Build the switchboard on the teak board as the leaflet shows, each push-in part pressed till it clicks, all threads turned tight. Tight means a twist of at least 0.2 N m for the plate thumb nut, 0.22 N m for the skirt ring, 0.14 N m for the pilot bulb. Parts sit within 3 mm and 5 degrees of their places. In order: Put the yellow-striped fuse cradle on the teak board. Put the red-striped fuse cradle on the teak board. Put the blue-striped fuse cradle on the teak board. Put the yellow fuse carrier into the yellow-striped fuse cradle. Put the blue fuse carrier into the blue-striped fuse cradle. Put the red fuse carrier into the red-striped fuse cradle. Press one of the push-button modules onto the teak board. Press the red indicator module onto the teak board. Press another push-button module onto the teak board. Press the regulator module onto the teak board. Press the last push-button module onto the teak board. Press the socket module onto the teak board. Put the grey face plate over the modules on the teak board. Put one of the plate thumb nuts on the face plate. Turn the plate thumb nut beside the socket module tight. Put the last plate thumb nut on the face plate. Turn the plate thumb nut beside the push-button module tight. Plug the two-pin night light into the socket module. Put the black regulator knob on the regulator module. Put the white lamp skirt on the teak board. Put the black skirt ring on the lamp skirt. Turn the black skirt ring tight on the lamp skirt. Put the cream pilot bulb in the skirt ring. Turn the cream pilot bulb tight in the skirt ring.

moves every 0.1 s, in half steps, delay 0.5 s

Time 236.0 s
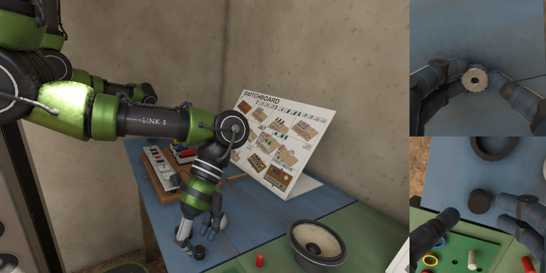C521 R502589332500600500562500578034t500474646i512525646m488525646e432510325 L439596490500600500489500599015t500516644i512484646m488484647e386511414

L499484497
L502470492500498500500
L504454473500496500500
L508446451498492499500
L513442422496488500500
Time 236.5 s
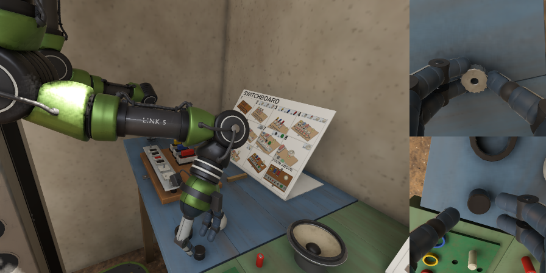C521 R502589332500600500562500578034t500474646i512525646m488525646e432510325 L439596490500600500489500599014t500516644i512485646m488484646e386511414

L519442401496482500500t500481492i500517493m500520492
L523446384494480499500t500478490i500519492m500523490
L525450376494478499500t500476488i500522490m500525489
L524456374493478497500t500474487i500522490m500525488
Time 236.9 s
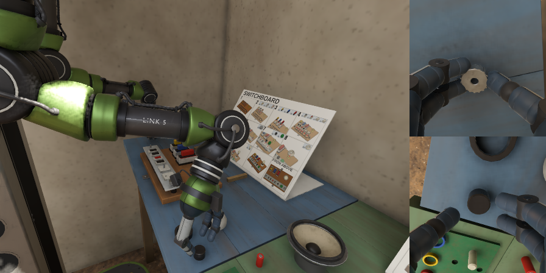C521 R502589332500600500562500578034t500474646i512525646m488525646e432510325 L440593489500600500488500599014t500516644i512485646m488484646e384511413

L524464374493478497500
L521476383495480497500m500525488
L519492398494482499500
L513512428
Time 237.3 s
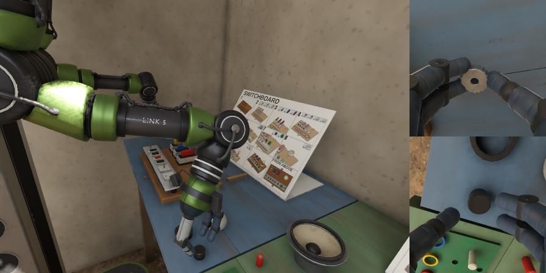C521 R502589332500600500562500578034t500474646i512525646m488525646e432510325 L442584475501600499480501598014t500516644i512485646m488484646e376509411

L509524458
L504524482
Lt500479491i500518493m500521491
Lt500483493i500515494m500519492
